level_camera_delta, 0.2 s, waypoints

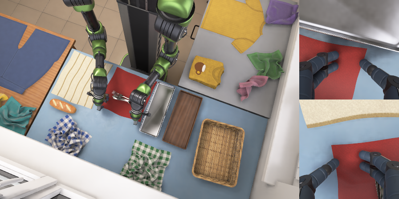R -292 1248 273, 0 100 0, 35 0 94, 36, tips 0 -27 146, 12 26 147, -12 26 147. L -68 1249 185, 0 100 0, -21 0 -98, 38, tips 0 28 146, 12 -27 147, -12 -27 147. Base. Camera 1268, 1 97 23, 100 -1 0

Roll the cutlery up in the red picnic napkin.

R500502500500500500499t500500500i500500499m500500499 L500502500501500500499t500500500i500500500m500500500 B500500500
